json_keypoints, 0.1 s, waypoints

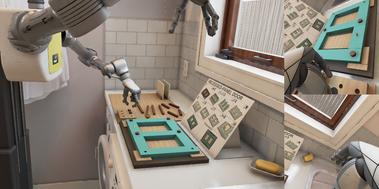R 625 -315 529, 0 0 -100, 99 -10 0, 104, tips 9 -10 133, 25 112 135, 7 113 135, -11 113 131. L 456 223 90, -5 4 -100, -80 60 6, 13, tips 16 -30 122, 18 -72 124, 7 -47 80, -11 -43 71. Base. Camera 424 -1147 560, 7 96 -28, 100 -6 5
{"right": {"points": [625.0, -315.5, 648.9, 563.3, -308.8, 529.0, 686.3, -321.8, 528.7], "thumb": [8.8, -10.0, 133.1], "index": [24.9, 112.2, 134.9], "middle": [6.5, 112.7, 135.3], "ring": [-11.4, 113.1, 131.3]}, "left": {"points": [461.9, 218.8, 209.4, 442.9, 233.1, 90.6, 469.3, 213.2, 88.6], "thumb": [16.4, -30.3, 121.6], "index": [17.8, -71.9, 123.9], "middle": [7.1, -47.2, 79.8], "ring": [-10.8, -43.4, 71.3]}, "base": [0.0, 0.0, 0.000]}

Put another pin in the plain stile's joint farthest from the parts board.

{"right": {"points": [625.7, -315.3, 648.1, 563.8, -309.8, 528.3, 687.0, -321.4, 528.0]}, "left": {"points": [460.8, 260.6, 189.2, 447.3, 270.6, 69.3, 473.8, 250.6, 69.2], "thumb": [16.0, -30.3, 121.6], "index": [17.5, -72.6, 124.7], "middle": [7.1, -47.5, 79.4], "ring": [-10.8, -43.4, 70.7]}, "base": [0.1, 0.2, 0.000]}
